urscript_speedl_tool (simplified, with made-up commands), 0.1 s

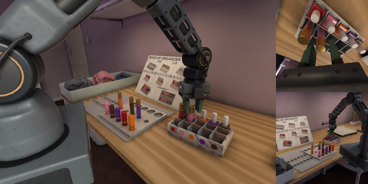R 194 245 487, 0 100 0, 100 0 0, 35. Base. Camera 358, -2 33 94, 100 5 0

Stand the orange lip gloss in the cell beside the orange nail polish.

speedl(in_tool([0.008, -0.014, -0.083, 0.00, 0.00, 0.00]), a=5)
rq_move(160)
set_base([0.000, 0.000, 0.00])
